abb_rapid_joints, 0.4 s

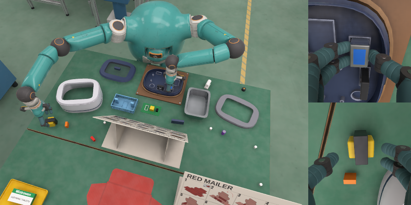R joints 106 91 -84 51 -75 88 -21, 531 -621 66, 0 0 -100, -100 -9 0, 60, tips 0 -39 146, 12 38 147, -12 38 147. L joints 134 53 -94 126 -76 73 77, 362 54 42, -3 2 -100, 94 -35 -4, 20, tips 0 19 145, 12 -19 146, -12 -19 147. Torso joints 353. Base. Camera 1096 -100 1100, -52 4 -86, 7 100 0
T_ROB_R: MoveAbsJ [106.3,90.8,-83.5,50.5,-74.8,88.3,-21.3], vmax, fine, tool0;
T_ROB_R: g_MoveTo 60.4;
T_ROB_R: Set_thumb [0.0,-39.1,145.5];
T_ROB_R: Set_index [11.5,38.3,146.6];
T_ROB_R: Set_middle [-11.5,38.5,146.5];
T_ROB_L: MoveAbsJ [133.9,53.2,-93.7,126.5,-76.4,73.1,77.3], vmax, fine, tool0;
T_ROB_L: g_MoveTo 20.2;
T_ROB_L: Set_thumb [0.0,18.6,145.1];
T_ROB_L: Set_index [11.5,-18.7,146.2];
T_ROB_L: Set_middle [-11.5,-18.6,146.6];
Set_torso [352.8];
Set_base [0.0,0.0,0.0];

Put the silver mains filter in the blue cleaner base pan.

T_ROB_R: MoveAbsJ [105.7,90.8,-83.5,50.7,-74.6,87.8,-21.1], vmax, fine, tool0;
T_ROB_R: g_MoveTo 59.5;
T_ROB_R: Set_thumb [0.0,-37.2,145.5];
T_ROB_R: Set_index [11.5,36.3,146.7];
T_ROB_R: Set_middle [-11.5,36.7,146.5];
T_ROB_L: MoveAbsJ [133.8,53.1,-93.8,126.5,-76.6,73.0,77.4], vmax, fine, tool0;
T_ROB_L: g_MoveTo 5.4;
T_ROB_L: Set_thumb [0.0,2.3,138.8];
T_ROB_L: Set_index [11.5,-5.9,141.4];
T_ROB_L: Set_middle [-11.5,-3.4,140.9];
